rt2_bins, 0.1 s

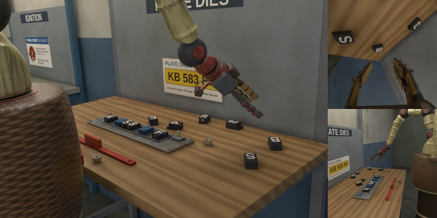R 739 14 161, 75 1 -67, 31 88 36, 70. Base. Camera 131 -805 440, 34 90 -27, 93 -37 -6

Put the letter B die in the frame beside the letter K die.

0 143 129 126 130 148 128 120 128 128 128
